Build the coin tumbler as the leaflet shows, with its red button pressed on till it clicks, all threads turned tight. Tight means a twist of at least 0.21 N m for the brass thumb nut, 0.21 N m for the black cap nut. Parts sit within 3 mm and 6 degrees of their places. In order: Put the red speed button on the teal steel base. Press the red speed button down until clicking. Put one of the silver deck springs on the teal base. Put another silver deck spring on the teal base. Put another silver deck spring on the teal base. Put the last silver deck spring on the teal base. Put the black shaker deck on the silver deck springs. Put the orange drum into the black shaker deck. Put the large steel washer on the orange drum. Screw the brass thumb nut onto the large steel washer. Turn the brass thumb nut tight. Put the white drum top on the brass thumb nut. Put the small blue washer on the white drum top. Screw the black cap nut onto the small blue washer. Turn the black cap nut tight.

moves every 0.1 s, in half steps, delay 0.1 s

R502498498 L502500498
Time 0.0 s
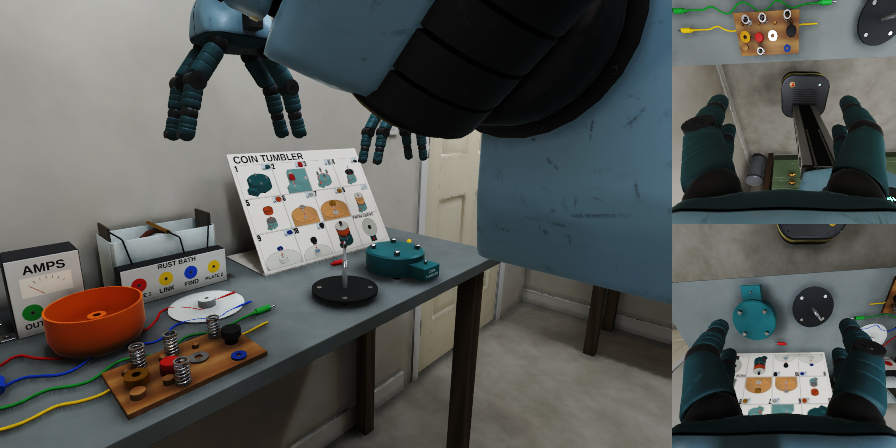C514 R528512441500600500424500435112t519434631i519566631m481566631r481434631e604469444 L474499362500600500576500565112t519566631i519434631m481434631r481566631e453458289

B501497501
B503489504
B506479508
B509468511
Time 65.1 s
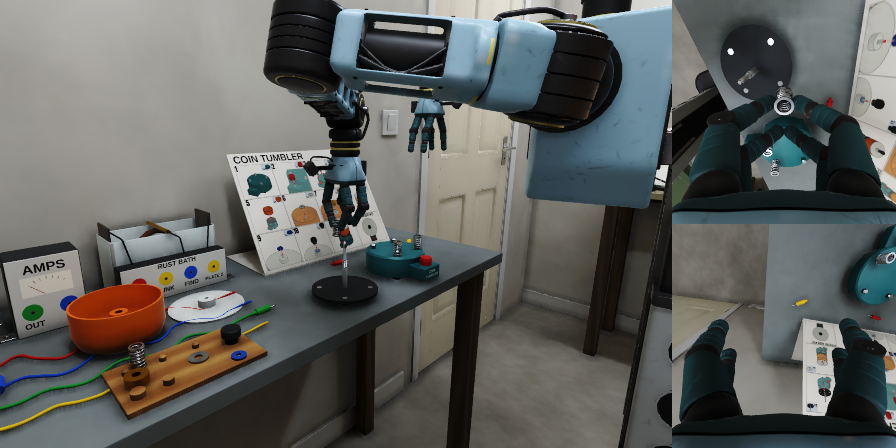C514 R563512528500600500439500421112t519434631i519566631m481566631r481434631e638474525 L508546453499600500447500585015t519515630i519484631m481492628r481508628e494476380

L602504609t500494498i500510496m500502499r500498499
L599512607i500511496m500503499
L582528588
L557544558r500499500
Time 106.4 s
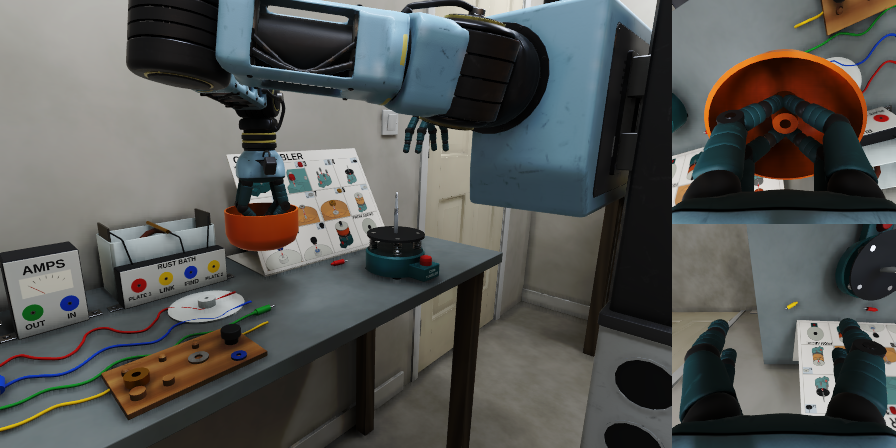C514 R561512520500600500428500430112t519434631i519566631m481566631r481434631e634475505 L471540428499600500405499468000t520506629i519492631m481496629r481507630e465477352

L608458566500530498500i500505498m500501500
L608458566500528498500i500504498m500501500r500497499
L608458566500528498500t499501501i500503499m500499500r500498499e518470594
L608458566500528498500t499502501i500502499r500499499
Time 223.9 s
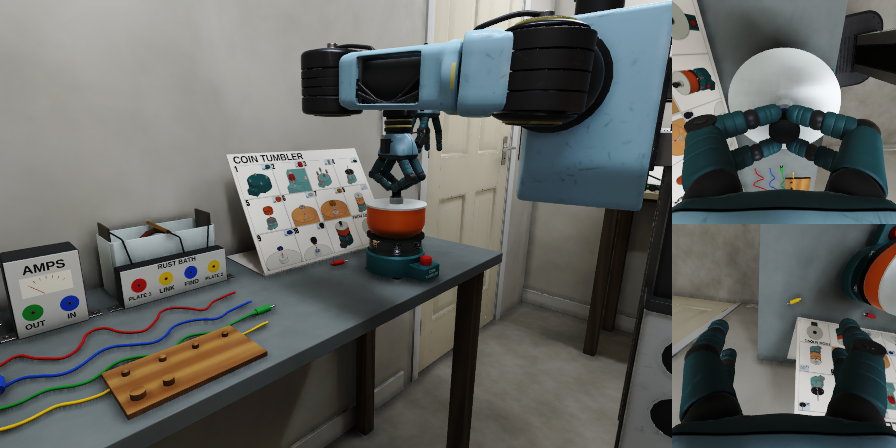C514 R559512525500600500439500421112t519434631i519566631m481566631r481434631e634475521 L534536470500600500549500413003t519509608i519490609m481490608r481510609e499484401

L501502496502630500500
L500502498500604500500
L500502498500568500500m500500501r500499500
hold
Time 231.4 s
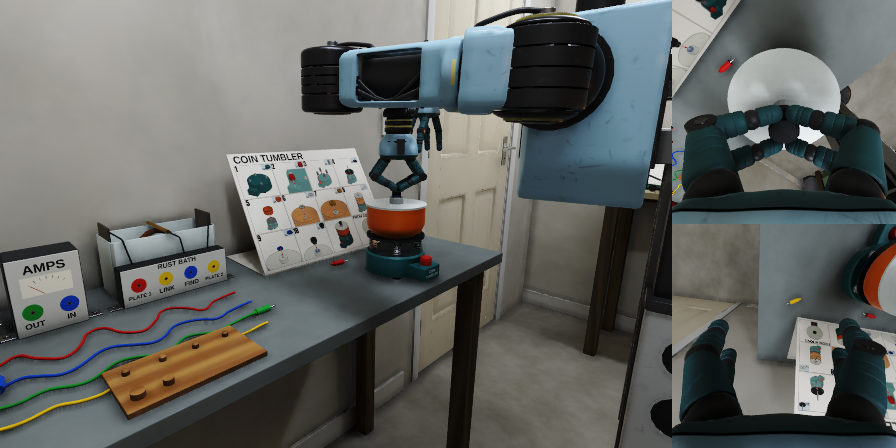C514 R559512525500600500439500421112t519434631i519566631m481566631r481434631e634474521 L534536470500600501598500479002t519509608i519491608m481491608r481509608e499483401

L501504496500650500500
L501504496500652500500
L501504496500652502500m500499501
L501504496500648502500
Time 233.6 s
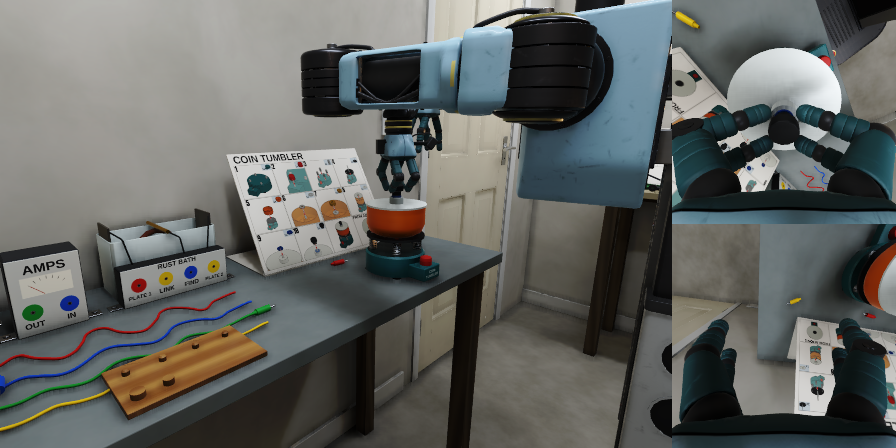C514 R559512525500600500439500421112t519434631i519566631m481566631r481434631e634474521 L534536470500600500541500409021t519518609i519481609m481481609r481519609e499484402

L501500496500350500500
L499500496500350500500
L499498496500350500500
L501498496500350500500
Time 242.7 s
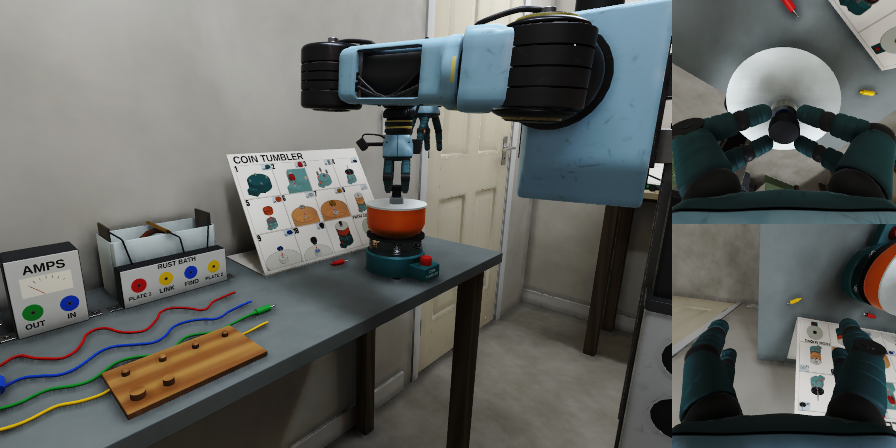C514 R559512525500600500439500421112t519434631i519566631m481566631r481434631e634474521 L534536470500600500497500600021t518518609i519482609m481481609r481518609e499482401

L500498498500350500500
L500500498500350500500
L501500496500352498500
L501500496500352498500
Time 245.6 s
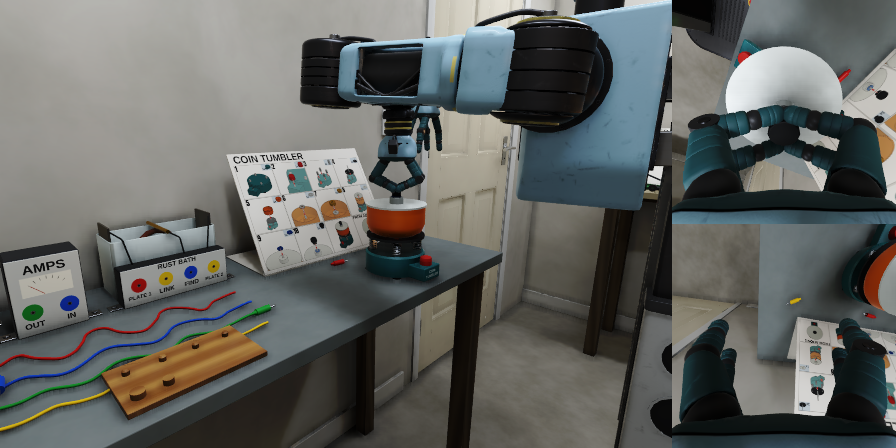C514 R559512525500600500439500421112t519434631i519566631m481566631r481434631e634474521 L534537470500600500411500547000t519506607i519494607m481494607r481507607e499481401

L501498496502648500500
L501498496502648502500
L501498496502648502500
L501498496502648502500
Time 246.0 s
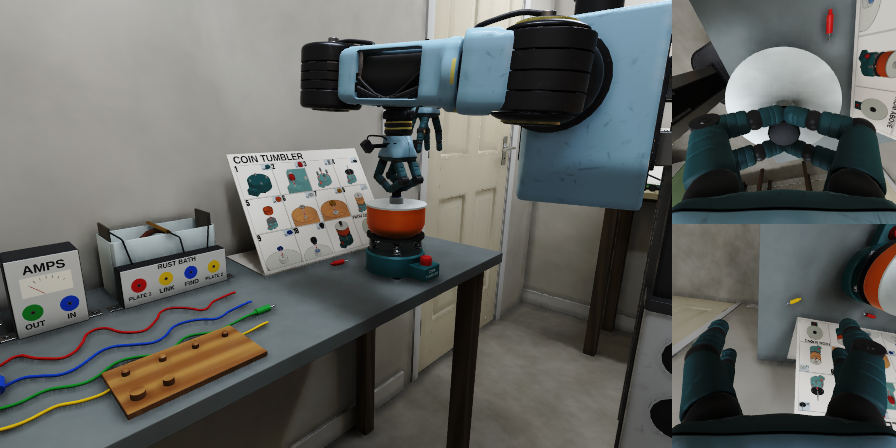C514 R559512525500600500439500421112t519434631i519566631m481566631r481434631e634474521 L534537470500600500475500597000t519506607i519494607m481494607r481507607e499482401

L501500496500648500500
L500500498500648500500
L500502498500648500500
L500502498502648500500
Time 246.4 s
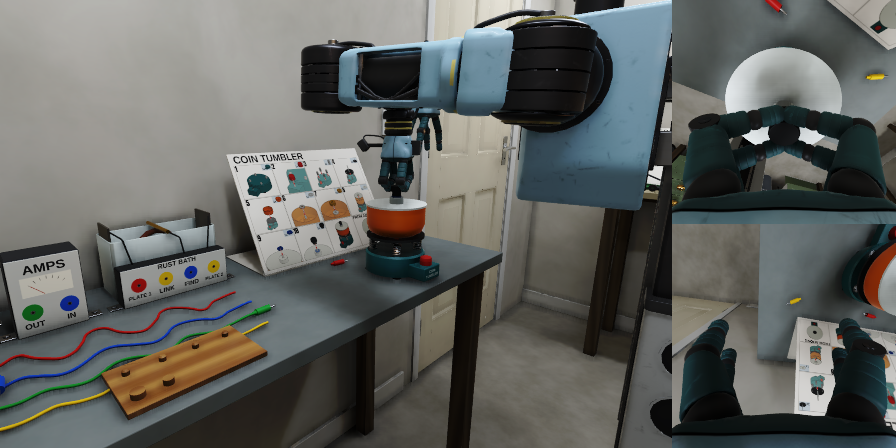C514 R559512525500600500439500421112t519434631i519566631m481566631r481434631e634474521 L534537470500600500555500584000t519506607i519494607m481494607r481507607e499483401

L500504498502648500500
L500504498502646500500
L501504496502628500500
L501502496500604500500
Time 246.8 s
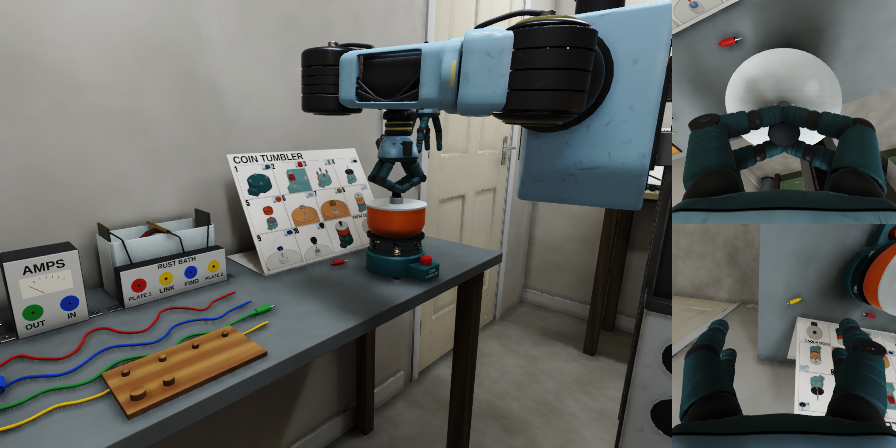C514 R559512525500600500439500421112t519434631i519566631m481566631r481434631e634474521 L534537470500600500598500519000t519506607i519494607m481494606r481506607e499483401

L501502496500566500500
hold
hold
hold
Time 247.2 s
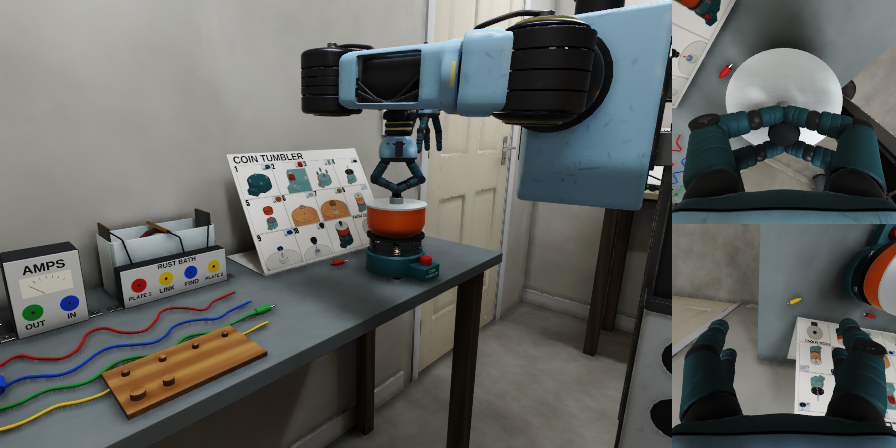C514 R559512525500600500439500421112t519434631i519566631m481566631r481434631e634474521 L534537470500600500600500490000t519505607i519494607m481495606r481506607e499484401

L501502496500502500500
hold
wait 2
L500502498500534500500
L500502498500568500500
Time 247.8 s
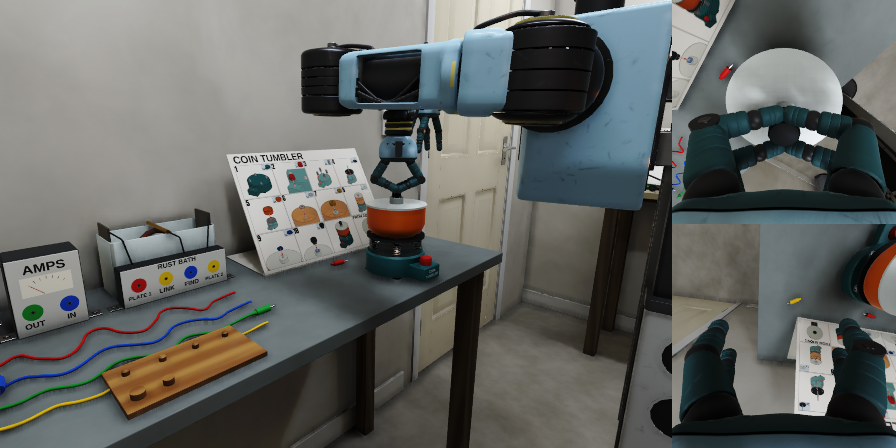C514 R559512525500600500439500421112t519434631i519566631m481566631r481434631e634474521 L534537470500600500599500489000t519505607i519494607m481495606r481506607e499484401

L501502496500596500500
L501502496500604500500
L501502496500596500500
L501502496500578500500
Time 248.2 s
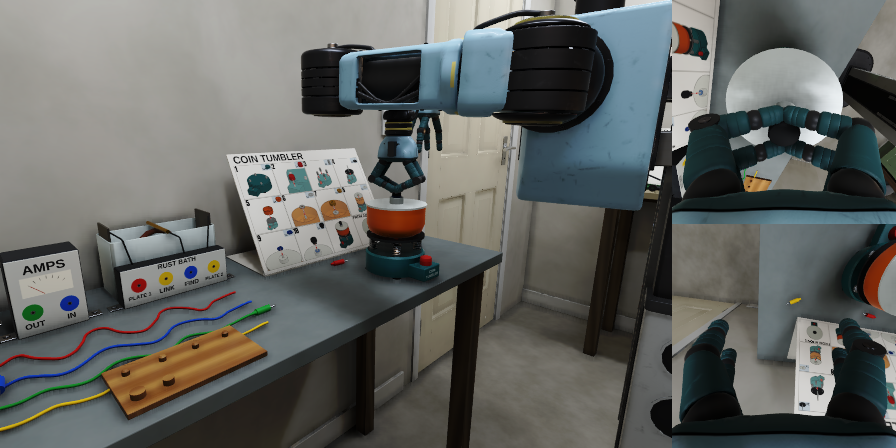C514 R559512525500600500439500421112t519434631i519566631m481566631r481434631e634474521 L534537470500600500582500443000t519505606i519493607m481495606r481507607e499484401

L501502496500552500500
hold
hold
hold
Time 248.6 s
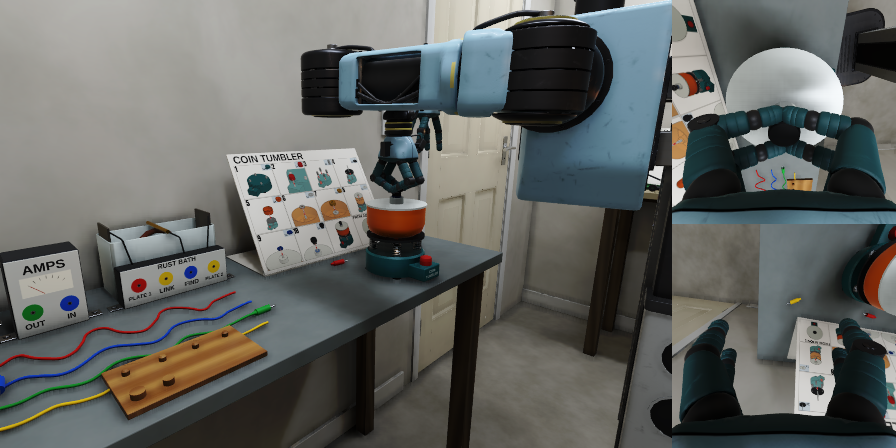C514 R559512525500600500439500421112t519434631i519566631m481566631r481434631e634474521 L534537470500600500563500422000t519504606i519493607m481496606r481507607e499484401

hold
hold
L501502496500508500500t500498498i500509494m500505496r500491494
L501502496500514500500t500505501i500500498m500497500r500499499
L501502496500526500500t500512503i500491502m500488503r500509502
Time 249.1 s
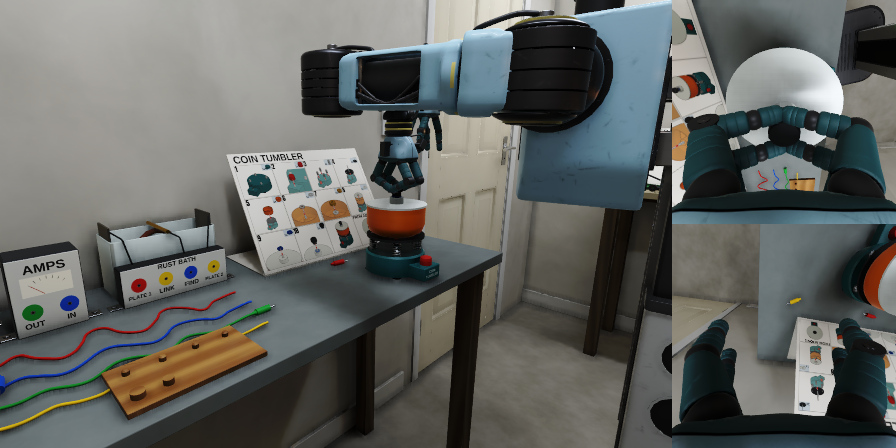C514 R559512525500600500439500421112t519434631i519566631m481566631r481434631e634474521 L534537470500600500561500421000t519504606i519493607m481496606r481507607e499484401

L501502496500534500500t500514503i500488502m500485503r500512502
L500500498502542500500t500515503i500488502m500483504r500513502
L500500498500542500500t500508501i500490501m500486502r500508501
L500498498500536500500t500503500i500496500m500495501r500503500
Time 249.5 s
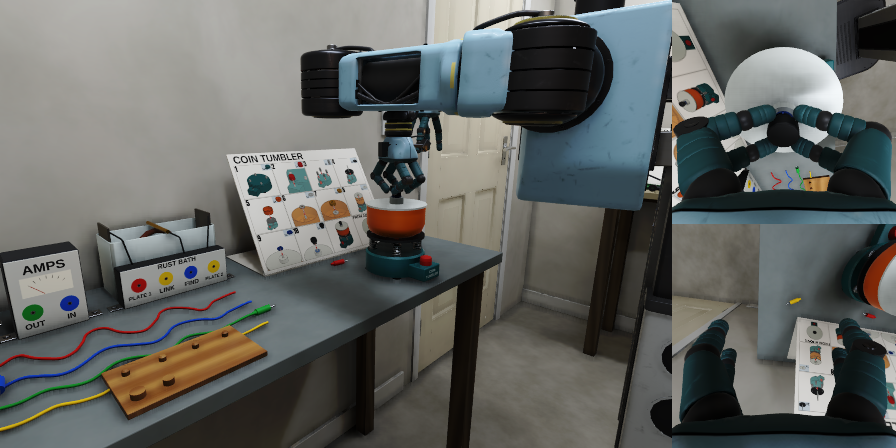C514 R559512525500600500439500421112t519434631i519566631m481566631r481434631e634474521 L534537470500600500546500411021t519519609i519482609m481482609r481519609e499484401

L501498496500526500500t500499500i500499500m500499500
L501500496500516500500i500502500m500502500r500499500
Lm500502500
Li500501500
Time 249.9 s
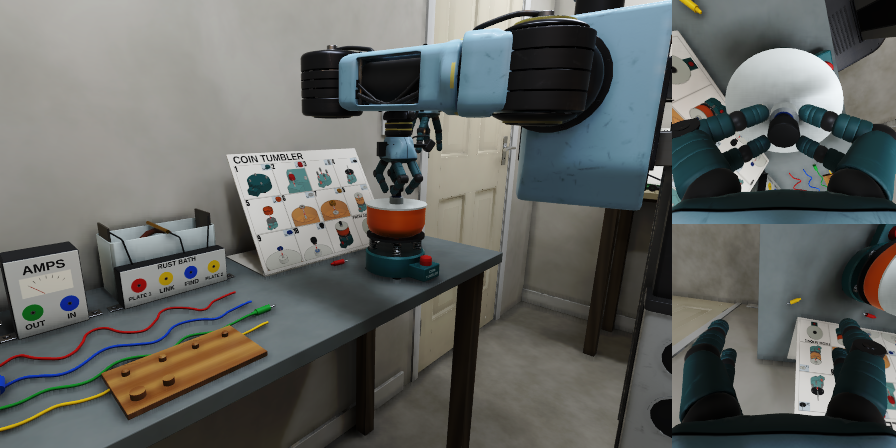C514 R559512525500600500439500421112t519434631i519566631m481566631r481434631e634474521 L534537470500600500532500405024t519520609i519480609m481479609r481520609e499484401

hold
hold
L500478498t500507502i500493502m500494502r500507502
L502458492502498500500
L505444470502488500500t500506501
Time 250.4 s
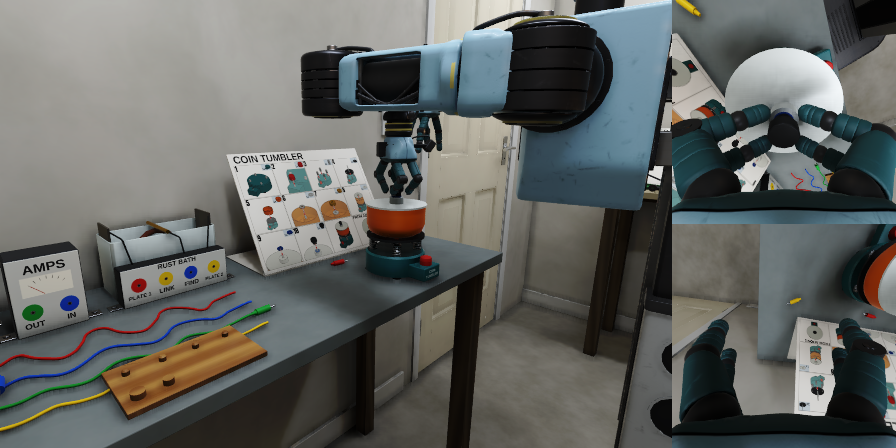C514 R559512525500600500439500421112t519434631i519566631m481566631r481434631e634474521 L534536470500600500531500405028t519523610i519478610m481478610r481522610e499483401

L511444443500476500500
L516454413500462500500m500498500
L518466393498452500500m500499500
L520476386498450500500
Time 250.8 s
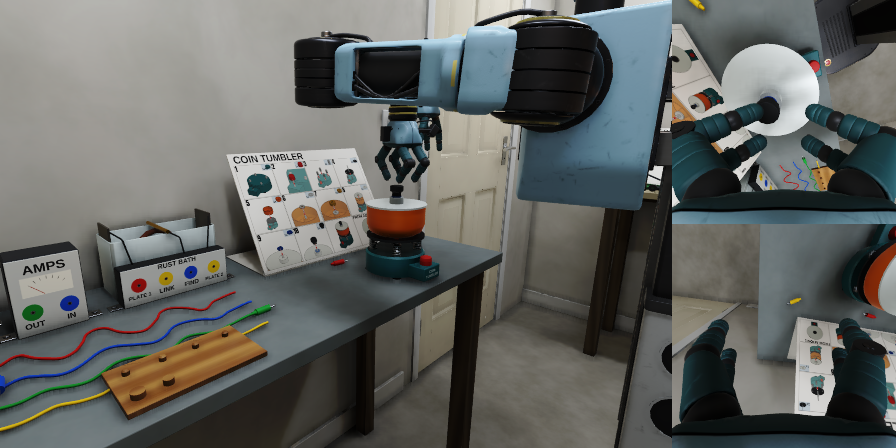C514 R559512525500600500439500421112t519434631i519566631m481566631r481434631e634474521 L536528461500600501544501410036t519526611i519474611m481474611r481526611e495480394

L519482389498450498500
L516494409498460498500
L511504433498470500500
L507508461
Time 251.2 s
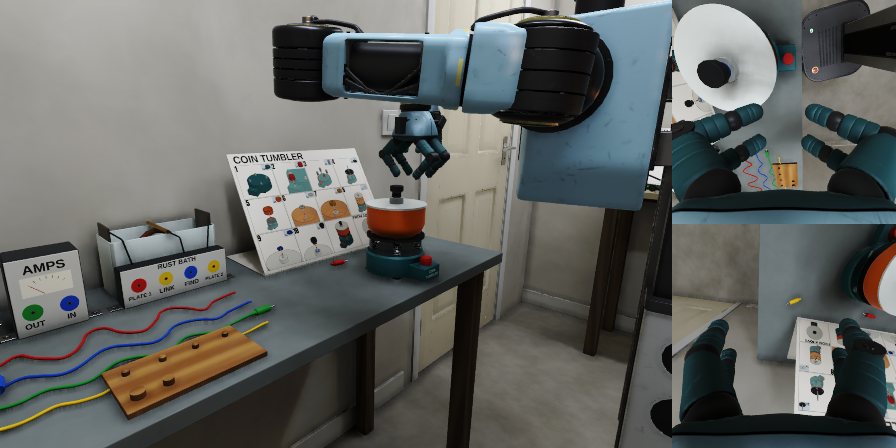C514 R559512525500600500439500421112t519434631i519566631m481566631r481434631e634474521 L539525445500600502566501425036t519526611i519474611m481474611r481526611e491479385

L502506480498492500500
hold
hold
hold
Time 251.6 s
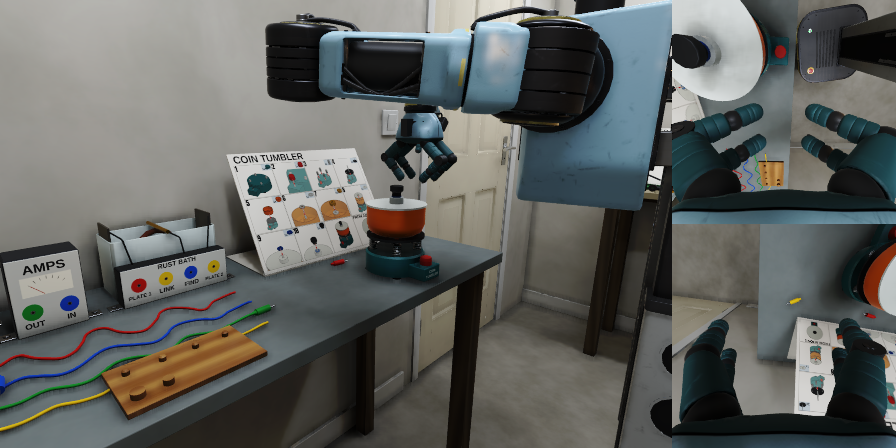C514 R559512525500600500439500421112t519434631i519566631m481566631r481434631e634474521 L539526442500600501569501428036t519526611i519474611m481474611r481526611e490479383

hold
hold
hold
hold
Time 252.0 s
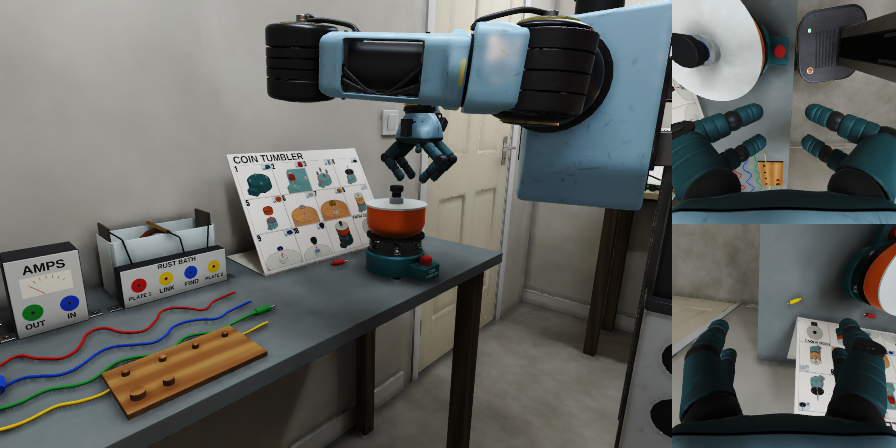C514 R559512525500600500439500421112t519434631i519566631m481566631r481434631e634474521 L539526442500600501570500428036t519526611i519474611m481474611r481526611e490479383

hold
hold
hold
hold
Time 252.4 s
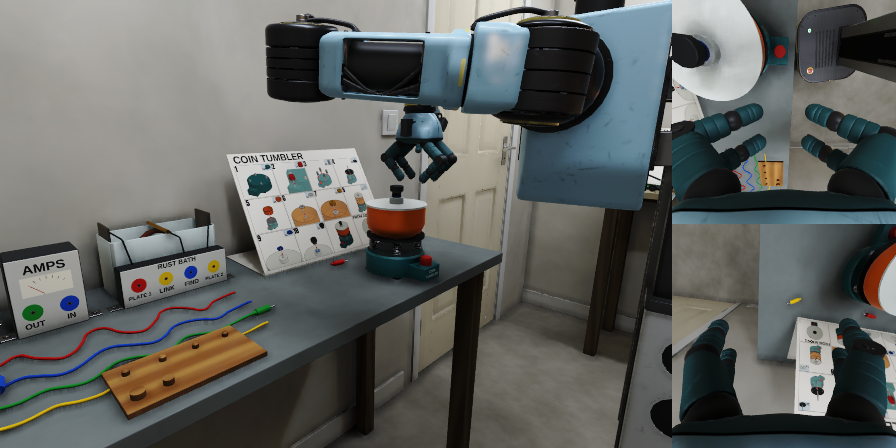C514 R559512525500600500439500421112t519434631i519566631m481566631r481434631e634474521 L539526442500600501570500428036t519526611i519474611m481474611r481526611e490479383

done
